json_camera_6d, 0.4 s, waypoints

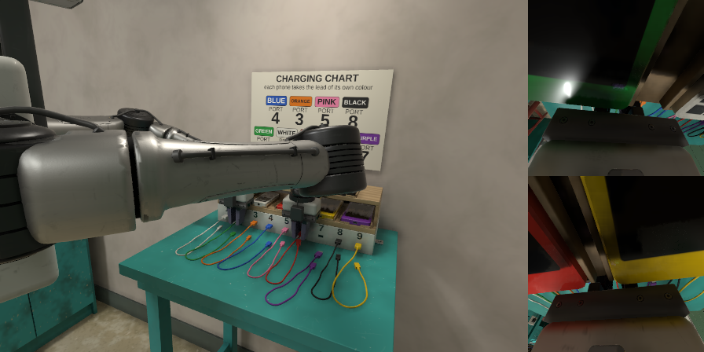R 102 160 808, -1 96 28, 90 13 -41, 15. L -85 133 893, -2 96 28, 90 14 -41, 15. Base. Camera 383, 3 -97 -24
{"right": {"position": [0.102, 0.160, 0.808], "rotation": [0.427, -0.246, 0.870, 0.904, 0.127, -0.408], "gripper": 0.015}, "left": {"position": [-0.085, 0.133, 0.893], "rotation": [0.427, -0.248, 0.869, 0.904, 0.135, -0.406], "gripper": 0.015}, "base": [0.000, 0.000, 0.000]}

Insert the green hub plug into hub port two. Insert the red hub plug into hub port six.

{"right": {"position": [0.103, 0.160, 0.809], "rotation": [0.427, -0.246, 0.870, 0.904, 0.127, -0.408], "gripper": 0.030}, "left": {"position": [-0.085, 0.135, 0.892], "rotation": [0.431, -0.244, 0.869, 0.902, 0.135, -0.410], "gripper": 0.030}, "base": [0.000, 0.000, 0.000]}
